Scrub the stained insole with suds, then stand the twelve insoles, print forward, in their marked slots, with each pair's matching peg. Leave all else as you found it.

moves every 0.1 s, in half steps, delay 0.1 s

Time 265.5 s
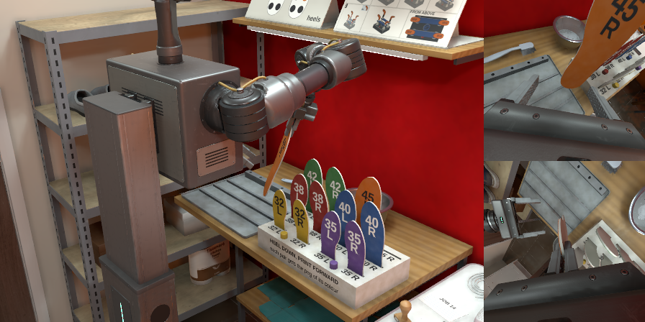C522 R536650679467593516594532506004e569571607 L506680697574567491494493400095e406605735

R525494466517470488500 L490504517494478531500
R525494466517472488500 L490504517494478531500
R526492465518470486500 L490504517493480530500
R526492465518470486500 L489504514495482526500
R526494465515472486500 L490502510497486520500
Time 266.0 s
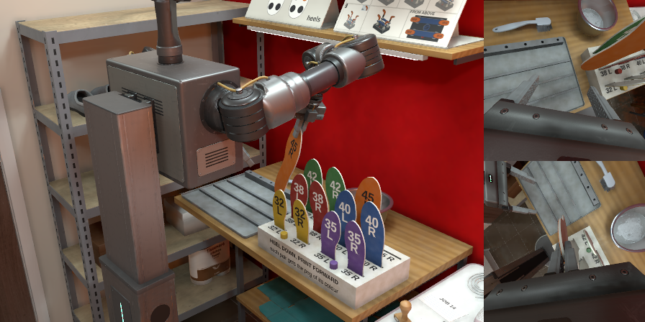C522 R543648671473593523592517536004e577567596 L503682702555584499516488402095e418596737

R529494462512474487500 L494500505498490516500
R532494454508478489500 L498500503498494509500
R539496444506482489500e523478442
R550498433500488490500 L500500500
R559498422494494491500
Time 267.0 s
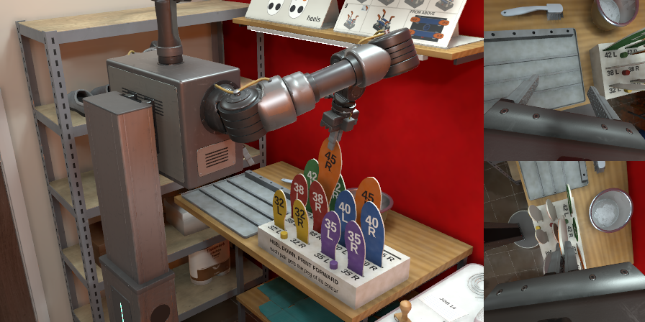C522 R568647637485597520580500559004e589559565 L502682704545589502526489404095e425592737

R567500410489500492500e504484441
R564502411487500490500
R565500409487500490500
R566500412489500492500
R565500416489500492500
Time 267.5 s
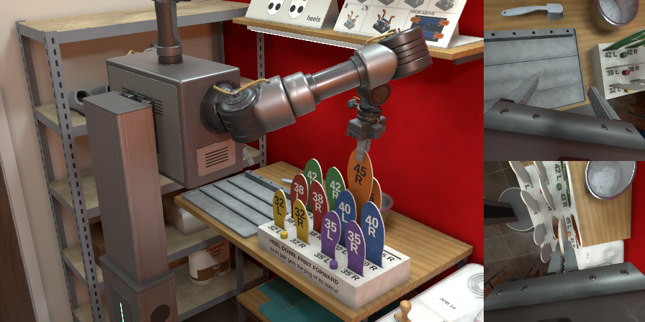C522 R586647613493599509580500560004e590556549 L502682704545589502526489404095e425592737

R564500428489500492500
R560500450490500493500
R554502475494500495500e497494500
R543504500
R531510516497500498500
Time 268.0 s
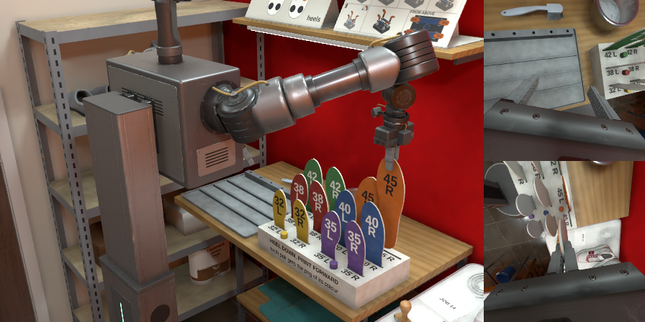C522 R602647597498600501580501560004e590555540 L502682704545589502526489404095e425592737

R517516520
R507520520
R499520514
R496516509e508522503
R494512505e508524496
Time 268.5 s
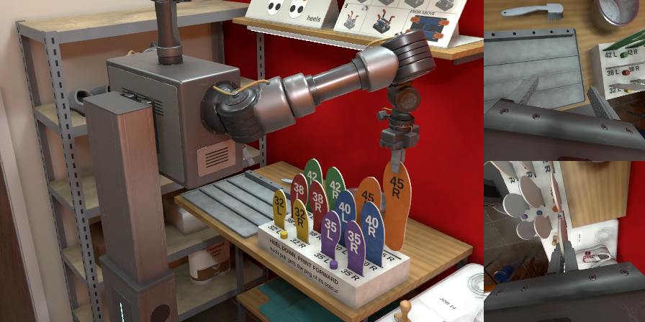C522 R607651601499600500580501560004e591557547 L502682704545589502526489404095e425592737

R496508502
R499504502
hold
hold
hold
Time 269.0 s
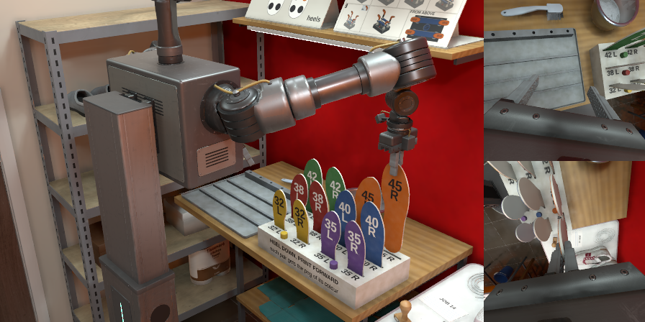C522 R606654602499600500580501559004e592561547 L502682704545589502526489404095e425592737

hold
R501502498
R503506500
R503508500
R502510501
R500512500
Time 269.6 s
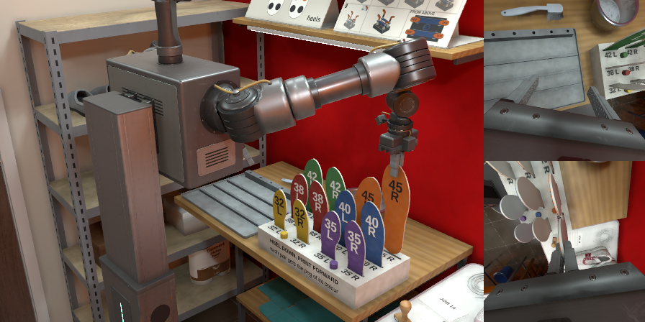C522 R606655602499600500580501560004e592561547 L502682704545589502526489404095e425592737

R498512499
R498510499
R500510500
R500510500
R500512500
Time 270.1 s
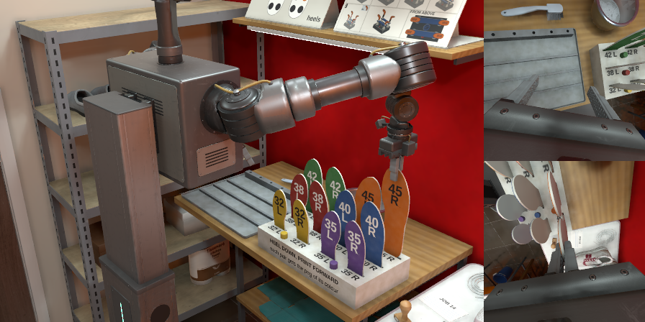C522 R606658602499600500580501559004e593563548 L502682704545589502526489404095e425592737

R500512500
R500510500
R500510500
R500510500
R500510500
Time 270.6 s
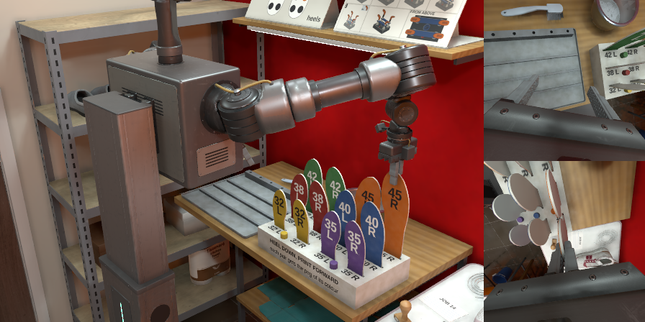C522 R606661602499600500580501560004e593565548 L502682704545589502526489404095e425592737

R500510500
R500512500
R500512500
R500512500
R500510500
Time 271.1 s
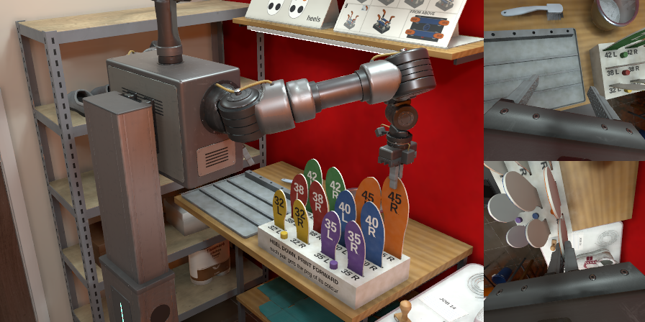C522 R606664602499600500580501559004e593567549 L502682704545589502526489404095e425592737

R500508500
hold
R498500499501500498500
hold
hold
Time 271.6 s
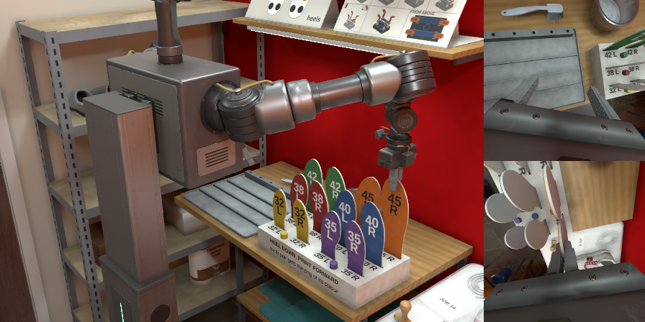C522 R606666602500600500580500559004e594568549 L502682704545589502526489404095e425592737

hold
R500506503
R500512503500500500500
R502520501
R500526500
R500522500
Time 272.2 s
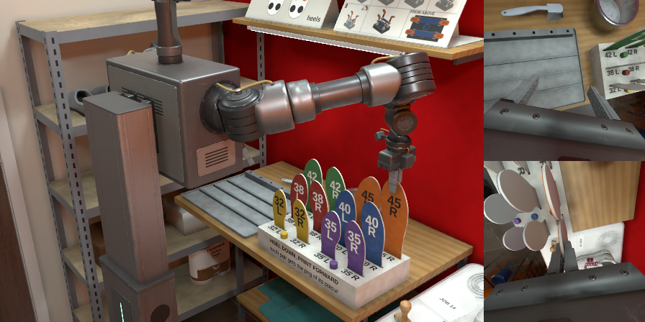C522 R606668602499600500580501559004e594570550 L502682704545589502526489404095e425592737

R500516500
R500508500
R500502500500500500522
hold
hold
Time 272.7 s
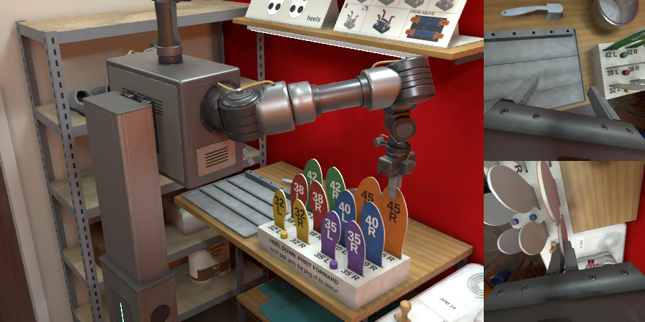C522 R606672602499600500580500559004e594572550 L502682704545589502526489404095e425592737

hold
hold
hold
hold
hold
R500498500
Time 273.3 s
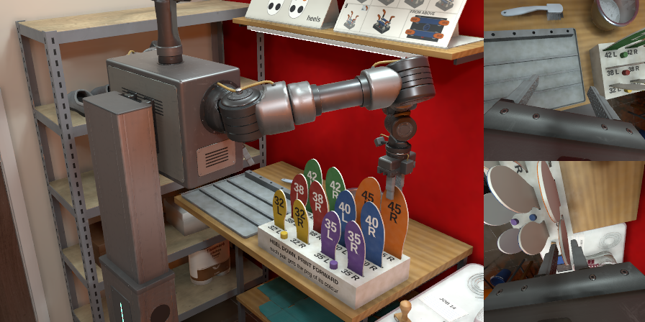C522 R606671602499600500580501559026e594572550 L502682704545589502526489404095e425592737

R500488500
R498476499
R497456498
R494442495500500500540
R481434488500500500540
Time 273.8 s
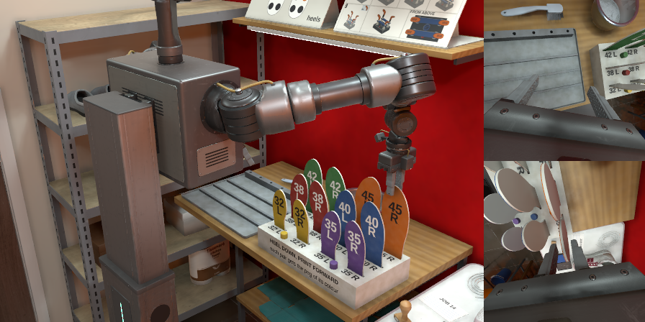C522 R606667602499600500580500559026e594569549 L502682704545589502526489404095e425592737

R466438475499500502540
R450448463499500502540e490462453
R438460453500500500536
R436474452
R442484457
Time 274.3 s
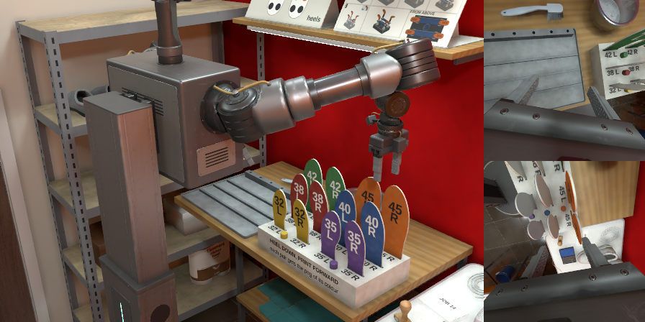C522 R596652595500600500580500559073e592560538 L502682704545589502526489404095e425592737

R457490470
R473494480
R487498490
hold
hold
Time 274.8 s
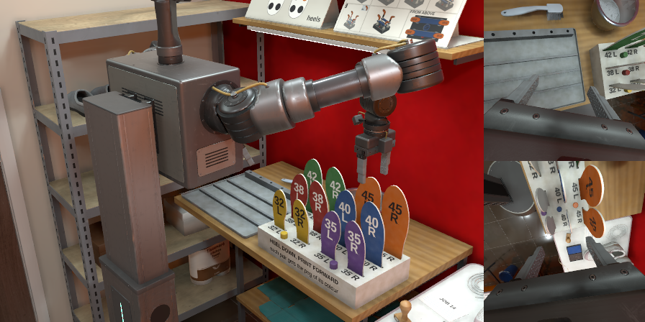C522 R587649588500600500580500559080e591559530 L502682704545589502526489404095e425592737

hold
hold
hold
hold
hold
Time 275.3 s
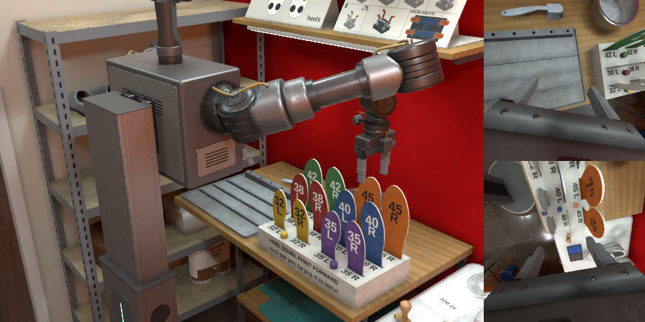C522 R586649587499600500580500559080e591559531 L502682704545589502526489404095e425592737

hold
hold
hold
hold
hold
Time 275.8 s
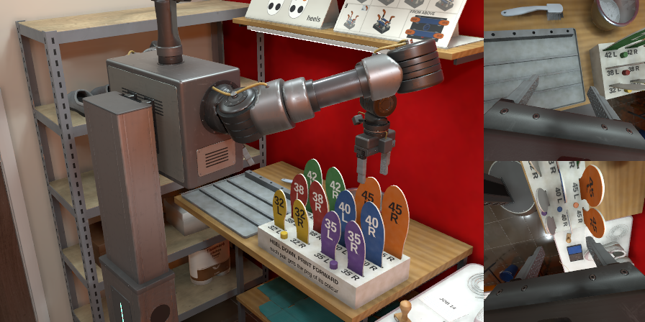C522 R586649588499600500580500559080e591559531 L502682704545589502526489404095e425592737

done
